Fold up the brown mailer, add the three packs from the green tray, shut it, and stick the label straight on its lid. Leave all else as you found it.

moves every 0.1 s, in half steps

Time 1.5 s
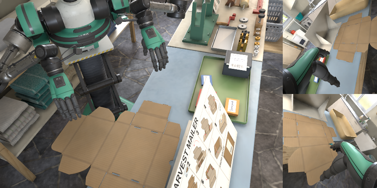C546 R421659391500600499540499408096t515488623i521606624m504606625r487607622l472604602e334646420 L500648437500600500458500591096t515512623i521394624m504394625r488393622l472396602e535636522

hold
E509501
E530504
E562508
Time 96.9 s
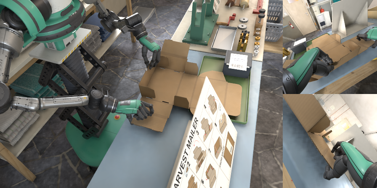C546 R488687390550583476587452512032t516515608i516579609m506544574r490540566l479539560e371623372 L497673456489593465413508548000t517461623i522448625m504450623r488452621l472451609e442664554

R496456518490488493500 L498540501504500499500
R501450524490484500500 L500538500
R505444534491482504500 L500534500502500499500
R509444541492482506500 L500528500
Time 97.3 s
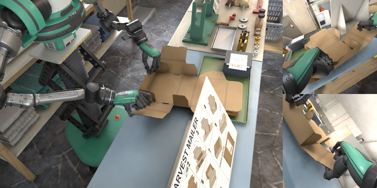C546 R488677396554580475584451525033t516514608i516579609m506544574r490540566l479539560e370618370 L497680456490593466413508548000t517461623i522448625m504450624r488452621l472451609e440664555

R511448547493480508500 L500522500503500500500
R513452553493480508500
R518458560493480508500
R520466563492480509500
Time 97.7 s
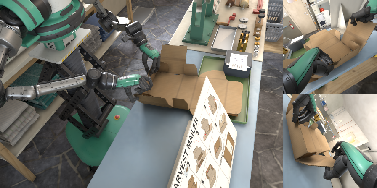C546 R491666407553582479581458540033t515514608i516579609m506544574r490540566l479539560e375613368 L497682456490594467413508548000t517461623i522448625m504450623r488452620l472451609e440664555

R520476563493484508500e546488498
R519484561495486506500t500500501
R520490555
R515496546
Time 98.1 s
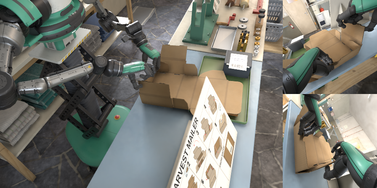C546 R495662421552583480578463550033t515514609i516579609m506544574r490540566l479539560e385613369 L497682456490594467413508548000t517461623i522448625m504450623r488452620l472451609e440664555

R495500534t501501500 Lt503469484m501507496
R473502521t501501499
R464502515
R464502512
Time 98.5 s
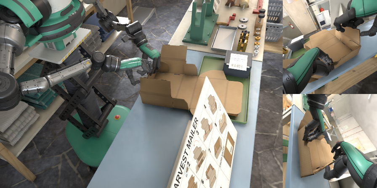C546 R491663426552583480578463550032t515514608i516579609m506544574r490540566l479539560e384614369 L497682456490594467413508548000t517461623i522448625m506450623r488452620l472451609e440664555

R480502507
R496502501
hold
hold
hold
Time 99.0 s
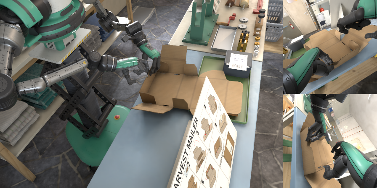C546 R488663427552583480579463550032t516515608i516579609m506544574r490540566l479539560e382614369 L497682456490594467413508548000t517461623i522448625m506450623r488452620l472451609e440664555

hold
R502502499
hold
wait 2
R526508485494488505500t501505498i501495498 L504510499
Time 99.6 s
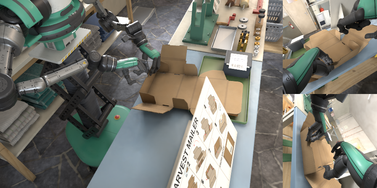C546 R488663427552583480579463550032t516515608i516579609m506544574r490540566l479539560e382615369 L497682456490594467413508548000t517461623i522448625m506450623r488452620l472451609e440664555

R554516472489476508500 L509510498
R566516465486472508500e556460500
R566516465486472508500t500501500i500499500
R566516465486472508500t500504499i501495499m500500499r500500499l500500499
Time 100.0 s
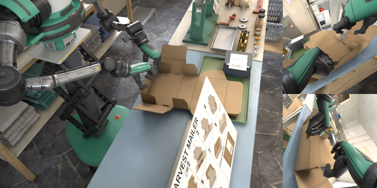C546 R500667421550585482569474567025t517519606i517574607m506544574r490540566l479539560e393607369 L498682456490594467413508548000t517461623i522448625m506450623r488452620l472451609e440664554

R561516468486472508500t500501500i500498500m499500500r500501500l501500500
R548510474489480506500t500503499i500497499m500500499r500500499l501500500
R534506485494486505500t501508498i501492498m500500497r500500498l500500498
R522510493496488505500t500499500i500499500m501500500r500500501l499500500
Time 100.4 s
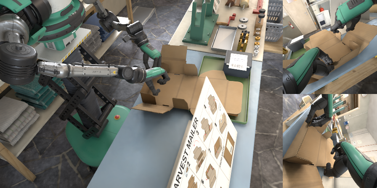C546 R510669416549585483559482579021t517522606i517571607m506544574r490540566l479539559e409589374 L498682456490594467413508548000t517461623i522448625m506450623r488452620l472451609e440664554

R526502478494492502500t500498501i500503501m500500501r500500501l500500501
R527502472491494502500e543454540
R530506477491490504500e531494524
R534514479492484506500e533510523
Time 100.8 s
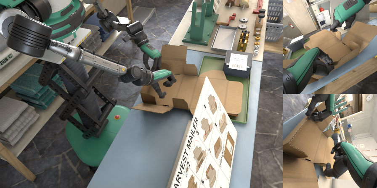C546 R516670412549585482553487584021t517522606i517572607m506544574r490540566l479539560e420578383 L498682456490594467413508548000t517461623i522448625m506450623r488452620l472451609e440664554

R539514478490482507500e536512528
R546518475489480508500e543524533
R558514471486476508500e550536543 Le498504501
R545514476489480506500e538536534
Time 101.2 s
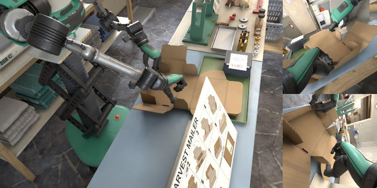C546 R527673406547586483538498593022t517522606i517572607m506544574r490540566l479539560e430583391 L498682456490594467413508548000t517461623i522448625m506450623r488452620l472451609e440664554

R522506489495492504500
hold
hold
hold
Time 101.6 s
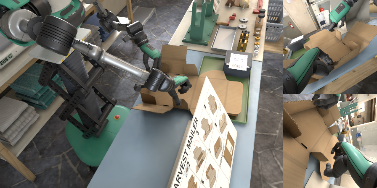C546 R529674405546587483534500594022t517522606i517572607m506544574r490540566l479539560e432585393 L498682456490594467413508548000t517461623i522448625m506450623r488452620l472451609e440664554

R509516498
R514532499e506540501
R517540500e507552502
R516536498e506548505
